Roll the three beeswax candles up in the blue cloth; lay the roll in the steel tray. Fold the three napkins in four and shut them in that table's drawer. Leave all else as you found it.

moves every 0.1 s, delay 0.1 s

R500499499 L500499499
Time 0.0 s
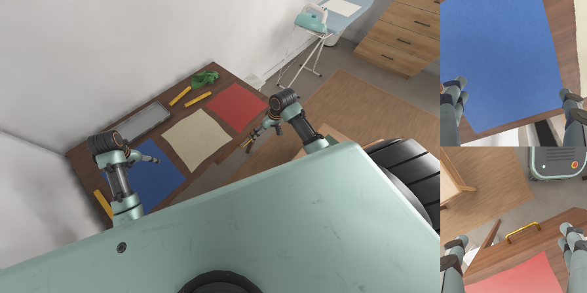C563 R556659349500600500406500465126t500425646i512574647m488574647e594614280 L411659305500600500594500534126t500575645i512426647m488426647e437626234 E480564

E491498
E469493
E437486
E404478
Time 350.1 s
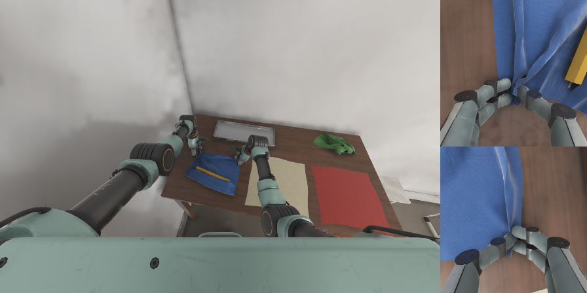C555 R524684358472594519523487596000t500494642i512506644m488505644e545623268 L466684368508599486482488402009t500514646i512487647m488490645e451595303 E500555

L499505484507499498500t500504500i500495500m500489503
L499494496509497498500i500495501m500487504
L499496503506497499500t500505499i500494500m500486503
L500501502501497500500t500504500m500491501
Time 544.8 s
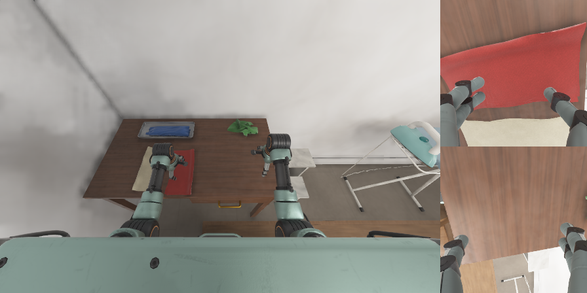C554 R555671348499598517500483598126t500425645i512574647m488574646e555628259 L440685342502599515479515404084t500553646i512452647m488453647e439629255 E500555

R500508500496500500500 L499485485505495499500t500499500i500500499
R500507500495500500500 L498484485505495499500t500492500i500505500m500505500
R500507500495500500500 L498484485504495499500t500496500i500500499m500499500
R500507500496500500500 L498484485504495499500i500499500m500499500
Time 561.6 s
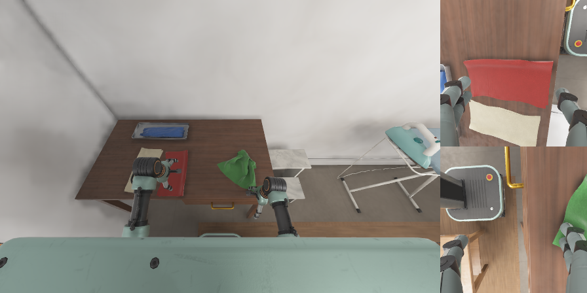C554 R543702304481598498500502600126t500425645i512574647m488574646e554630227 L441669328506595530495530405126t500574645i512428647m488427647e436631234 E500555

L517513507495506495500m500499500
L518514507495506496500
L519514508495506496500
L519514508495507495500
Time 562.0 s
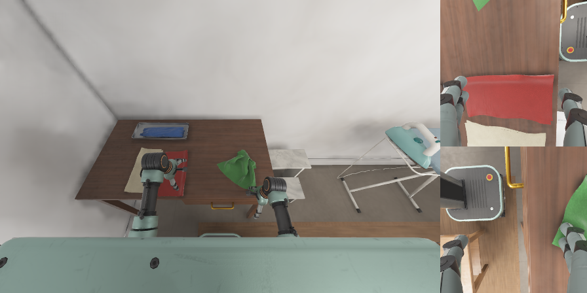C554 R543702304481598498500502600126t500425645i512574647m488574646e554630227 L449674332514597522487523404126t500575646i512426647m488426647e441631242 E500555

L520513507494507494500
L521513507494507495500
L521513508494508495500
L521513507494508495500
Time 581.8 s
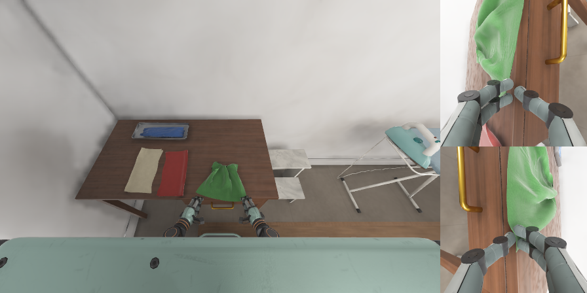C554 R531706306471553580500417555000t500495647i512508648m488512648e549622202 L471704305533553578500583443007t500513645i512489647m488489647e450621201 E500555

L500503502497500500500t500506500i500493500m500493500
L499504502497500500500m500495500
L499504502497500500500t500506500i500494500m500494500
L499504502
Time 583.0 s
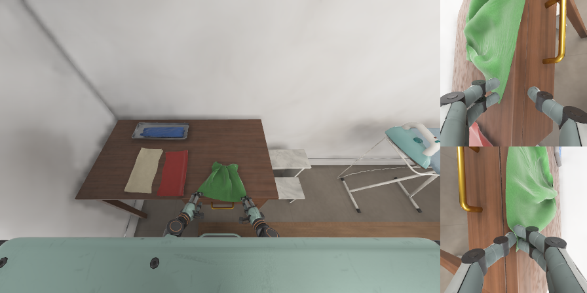C554 R531706306471553580500417555000t500496646i512508648m488512648e549622202 L471706308533563571500575433043t500531646i512471647m488470647e450622204 E500555

L500503503497500500500t500506500i500494500m500495500
L500503503497500500500t500504500m500496500
L499504503497500500500t500506500i500494500m500494500
L499504502497500500500t500504500
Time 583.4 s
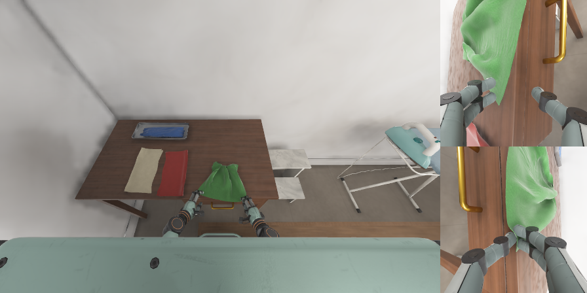C554 R531706306471553580500417555000t500496646i512508648m488512648e549622202 L471707310533566568500572430054t500536646i512465647m488465647e450623206 E500555

L499503502497500500500
L499502503498500500500
L500504503498500500500
L500506502498501500500
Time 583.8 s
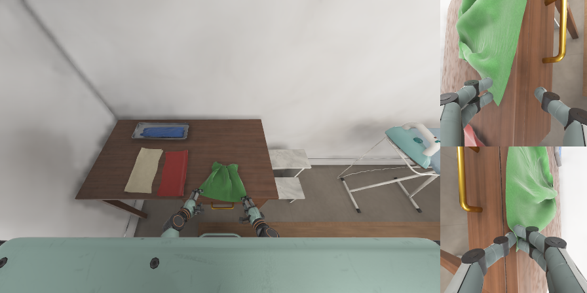C554 R531706306471553580500417555000t500496646i512508648m488512648e549622202 L471707311532568565500569428060t500539646i512462647m488462647e450624208 E500555

L499507501
L499507501
L499506500
hold
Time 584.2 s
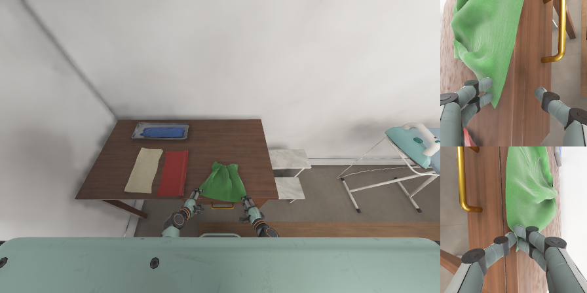C554 R531706306471553580500417555000t500496646i512508648m488512648e549622202 L471710311533569565500568427060t500539646i512462647m488461647e449625209 E500555

hold
hold
Lm500502500
hold
hold
Lm500503500
L500503500
hold
hold
Lm500504500
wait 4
Lm500505500
hold
hold
Lm500505499
hold
L500504500m500505499
hold
L499503499t500498499i500502499m500503500
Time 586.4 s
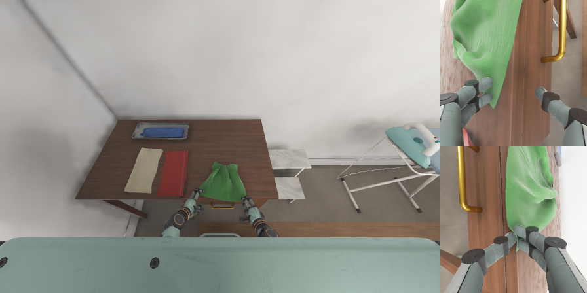C554 R531706306471553580500417555000t500496646i512508648m488512648e549622202 L471710311533569565499569427060t500539646i512462647m488462646e450625210 E500555

L500503499500499499500t500494499i500505499m500505500
L500503498502499499500t500499500i500501500m500501501
L500503497503500500500t500496500i500503500m500505500
L499503497503500500500i500503500m500503500
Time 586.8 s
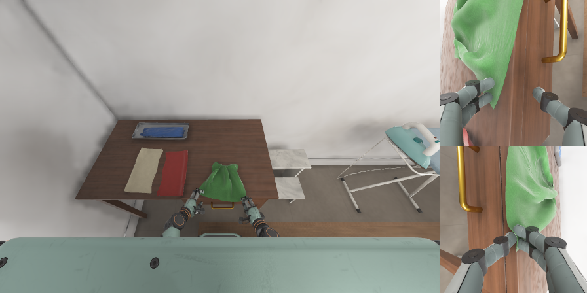C554 R531706306471553580500417555000t500496646i512508648m488512648e549622202 L471710311533567567501570429056t500536645i512465646m488461646e450624209 E500555

L499502497503500500500t500496500i500504500m500505500
L499501497503500500500t500496500i500505500m500505500
L499501498503500500500m500505500
L499501498503500500500t500496500i500505500m500505500
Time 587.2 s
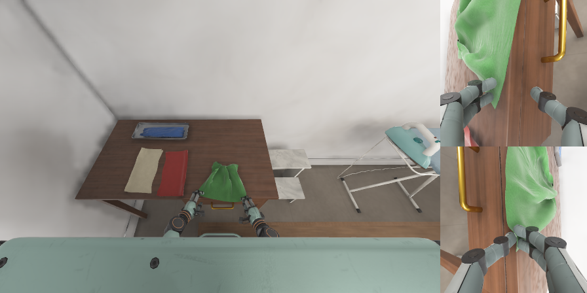C554 R531706306471553580500417555000t500496646i512508648m488512648e549622202 L471709310532564570500574432048t500532645i512469646m488465647e450624207 E500555

L499501497503500500500t500496500m500505500
L500501497503500500500t500496500i500505500m500505500
L500502498503500499500t500496500m500505500
L500502498503500499500t500496500i500504500m500505500
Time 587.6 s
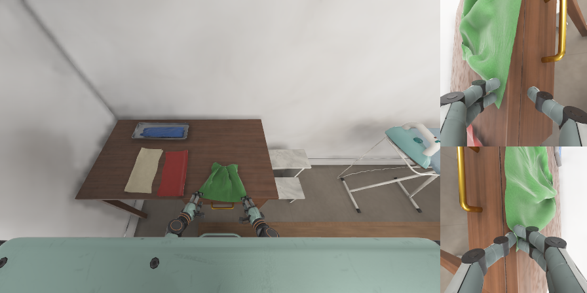C554 R531706306471553580500417555000t500496646i512508648m488512648e549622202 L471709309532560573501577436037t500527645i512475646m488470647e449623206 E500555

L499501498503500500500t500496500i500503500m500505500
L499501498503500500500t500496500i500504500m500505499
L499501498504500500500t500497500i500504500m500506499
L499501497504500500500t500496500i500504500m500505500
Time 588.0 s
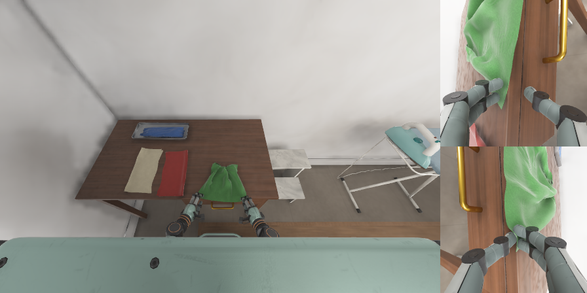C554 R531706306471553580500417555000t500496646i512508648m488512648e549622202 L471708308532556576500580440028t500522645i512479646m488475646e449623206 E500555

L499501497503500500500t500496500i500504500m500504500
L500501498502500500500t500496500i500504500m500506500
L500501498502500500500t500496500i500504500
Lt500496500i500504500m500505500
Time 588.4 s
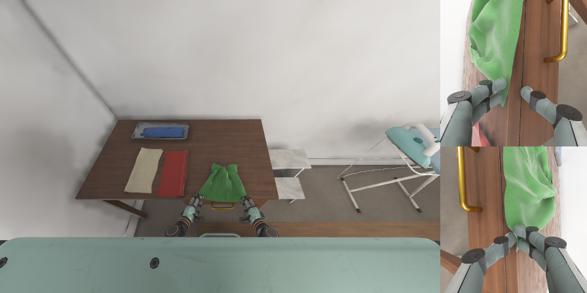C554 R531706306471553580500417555000t500496646i512508648m488512648e549622202 L471708308532554578500582443020t500518645i512483646m488479646e449623205 E500555

L499501499t500496500i500504500m500505500
L499500499t500496500i500504500m500505500
L499500498i500504500m500506499
Lt500496500i500504500m500506499
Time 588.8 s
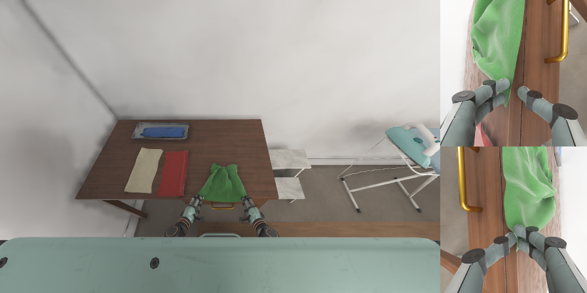C554 R531706306471553580500417555000t500496646i512508648m488512648e549622202 L471707307532553578500583444011t500513645i512487646m488483647e449622204 E500555

L500500499t500496500i500505500
Rt500513493 L500500499t500496500i500505500m500505500
Lt500496500i500505500m500505500
L499502499t500496500i500505500m500505500
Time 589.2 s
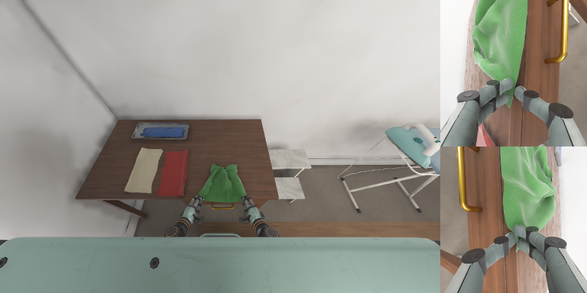C554 R531706306471553580500417555000t500497646i512508648m488512648e549622202 L471706307532553578500583444002t500509645i512492647m488488647e449622203 E500555

Lt500496500i500506500m500506500
L500504499t500495500i500507499m500506499
Lt500494500m500507499
Lt500497499i500505498m500504499
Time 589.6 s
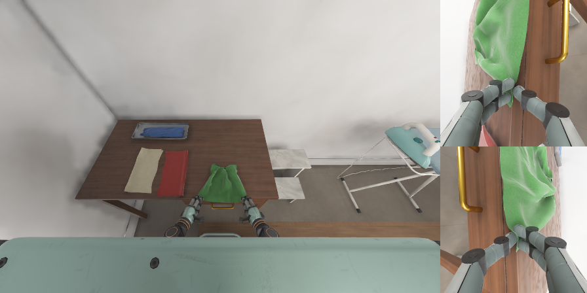C554 R531706306471553580500417555000t500497646i512508648m488512648e549622202 L471706307532553578500583444000t500507647i512493649m488489648e450622203 E500555

Lt500492496i500509496m500509497
Lt500488493i500514494m500513495
Lt500485492i500515493m500514494
L499505499
Lt500489495i500513495
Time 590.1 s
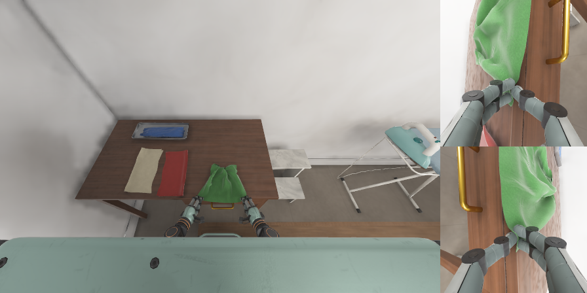C554 R531706306471553580500417555000t500497646i512508648m488512648e549622202 L471705307532553578500583444000t500501644i512495648m488491647e449622203 E500555

Lt500497499i500509497m500508497
R499503499 L499505499t500499500i500508497
R499503498
R499503498 L499504498
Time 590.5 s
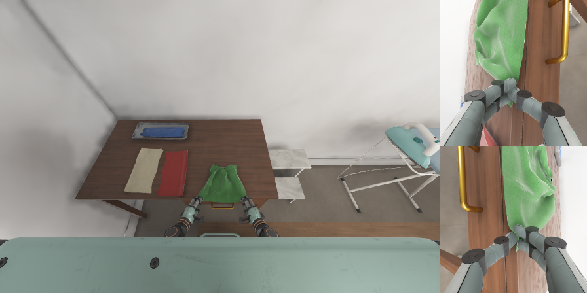C554 R531706306471553580500417555000t500497646i512508648m488512648e549621202 L471705306532553578500583444000t500500644i512496648m488491648e449622203 E500555

R499502497 L499504497m500508497
L500503497t500498499i500508496
R500502498 Lt500497499i500509496m500509497
R500500499 L499501499t500496498
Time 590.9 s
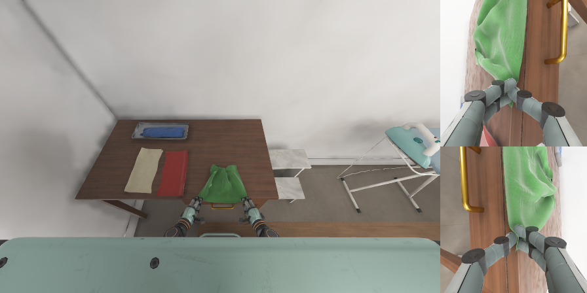C554 R531706305471553580500417556000t500497646i512508648m488511648e549621201 L471705306532553578500583444000t500500644i512499647m488492647e450621202 E500555

R499499500 L499500499500501499500t500495497i500507496m500509496
R499498500500499501500 L499498500t500494497i500508496m500508496
R499496500 L499496501i500509496m500507497
R500494500 L499495500500501500500t500497499i500506498m500504499
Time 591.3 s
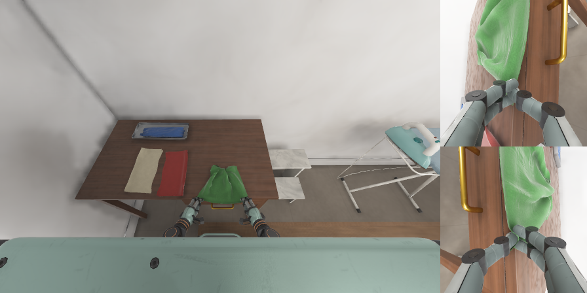C554 R531704305470553579500417556000t500497645i512507648m488508647e549621200 L471703306533553578500583444000t500500643i512499647m488496646e449621201 E500555

R499493500499499501500 L499494500t500499500i500505498m500503499
R498492502497498502500 L499493502498502499500
R499491505496499501500 L499492505496502498500t500498499
R500489508495499501500 L498491507495501498500
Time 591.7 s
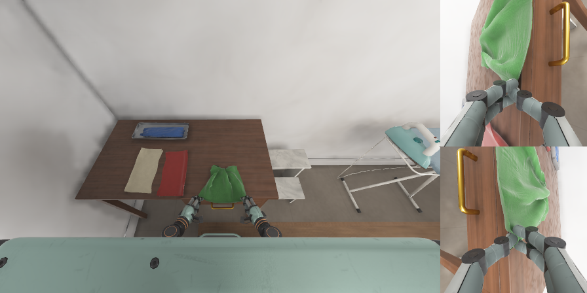C554 R531700306468556577500419559000t500497645i512507648m488507647e550620199 L471699307536555575500581441000t500501644i512498647m488496646e449620200 E500555

R500488509495499501500 L498490508495501499500
R501487511495499501500 L498488510495501499500
R500486512496499501500 L497487511495501499500
R500486511496499501500 L498487510496501499500
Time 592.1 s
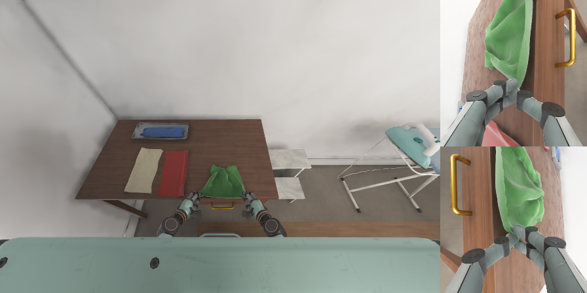C554 R532693311465561571500424565000t500497645i512507648m488507647e550620199 L470693311538561570500576435000t500501644i512498647m488496646e448621201 E500555

R500486510496499501500 L498487509497501499500
R499485509498499501500 L498486508498501499500
R499484508499499501500 L499485508498501499500
R499484508499499501500 L499485508499502498500
